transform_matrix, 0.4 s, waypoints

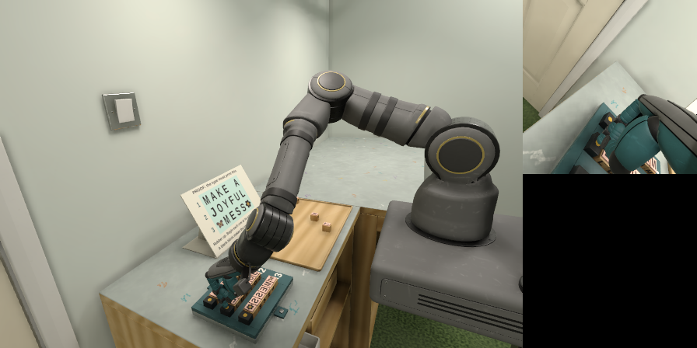R 431 267 43, 1 0 -100, 100 0 1, 0, tips 18 37 68, 15 37 103, 5 37 63. Base. Camera 126 595 452, 49 -81 -31, -87 -49 -7
matrix: 0.005 1.000 0.014 0.431 1.000 -0.005 0.004 0.267 0.004 0.014 -1.000 0.043; gripper: 0.000; thumb: 0.018 0.037 0.068; index: 0.015 0.037 0.103; middle: 0.005 0.037 0.063
base: 0.000 0.000 0.000

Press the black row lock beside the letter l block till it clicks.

matrix: 0.004 1.000 0.000 0.427 1.000 -0.004 -0.002 0.267 -0.002 0.001 -1.000 0.047; index: 0.014 0.043 0.105; middle: 0.005 0.037 0.062
base: 0.000 0.000 0.001
